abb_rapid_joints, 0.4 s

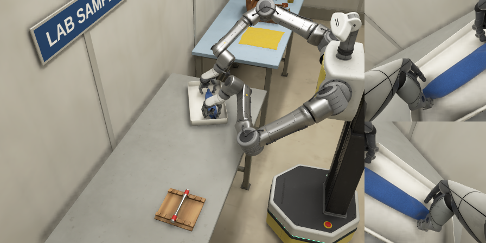R joints 104 42 -122 82 -96 24 -125, 714 -97 29, 0 0 -100, 95 32 0, 32, tips 13 18 134, 16 84 135, 7 47 80, -11 43 71. L joints 53 34 -59 112 27 -103 91, 646 103 28, 0 0 -100, -94 -33 0, 32, tips 13 -18 134, 16 -84 135, 7 -47 80, -11 -44 71. Torso joints 689. Base. Camera 309 1578 1305, 24 -71 -66, -96 -28 -5
T_ROB_R: MoveAbsJ [103.7,41.8,-122.0,81.7,-96.2,24.0,-125.3], vmax, fine, tool0;
T_ROB_R: g_MoveTo 31.6;
T_ROB_R: Set_thumb [13.1,17.5,134.2];
T_ROB_R: Set_index [16.2,83.5,135.4];
T_ROB_R: Set_middle [7.0,47.1,79.8];
T_ROB_R: Set_ring [-10.6,43.3,71.2];
T_ROB_L: MoveAbsJ [53.3,34.4,-59.1,112.5,26.8,-103.4,90.6], vmax, fine, tool0;
T_ROB_L: g_MoveTo 31.7;
T_ROB_L: Set_thumb [13.2,-17.8,133.9];
T_ROB_L: Set_index [16.2,-84.0,135.2];
T_ROB_L: Set_middle [6.6,-47.2,80.3];
T_ROB_L: Set_ring [-10.7,-43.8,71.1];
Set_torso [688.5];
Set_base [0.0,0.0,0.0];

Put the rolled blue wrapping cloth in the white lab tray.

T_ROB_R: MoveAbsJ [106.6,44.9,-121.6,83.2,-90.3,25.6,-131.4], vmax, fine, tool0;
T_ROB_R: g_MoveTo 31.7;
T_ROB_R: Set_thumb [12.9,17.5,134.6];
T_ROB_R: Set_index [16.4,84.3,135.4];
T_ROB_R: Set_middle [7.0,47.1,79.9];
T_ROB_R: Set_ring [-10.6,43.3,71.3];
T_ROB_L: MoveAbsJ [55.8,35.8,-56.7,115.6,30.7,-107.1,90.5], vmax, fine, tool0;
T_ROB_L: g_MoveTo 31.6;
T_ROB_L: Set_thumb [12.9,-17.9,133.9];
T_ROB_L: Set_index [16.1,-84.6,135.6];
T_ROB_L: Set_middle [6.6,-46.8,80.7];
T_ROB_L: Set_ring [-10.7,-43.8,71.2];
Set_torso [689.8];
